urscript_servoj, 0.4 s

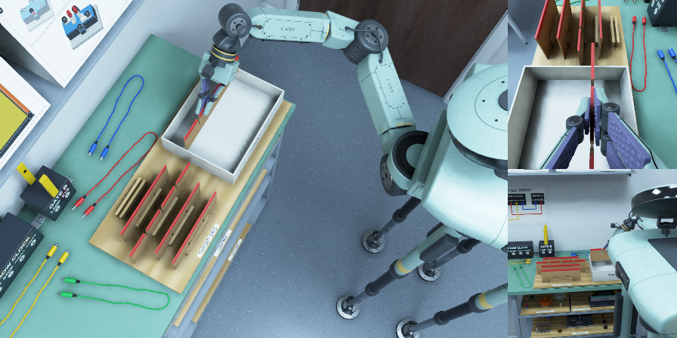R joints 55 98 -74 87 -51 81 -50, 770 48 145, 4 64 -77, 100 -6 0, 3. Torso joints 599. Base. Camera 414 674 1489, 11 -36 -93, -91 -41 5
servoj([0.9664, 1.7096, -1.2882, 1.5212, -0.8976, 1.4121, -0.8764])
rq_move(248)
set_torso([0.599])
set_base([0.000, 0.000, 0.0000])

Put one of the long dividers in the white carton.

servoj([0.9853, 1.6737, -1.2905, 1.5404, -0.9024, 1.3897, -0.8932])
rq_move(255)
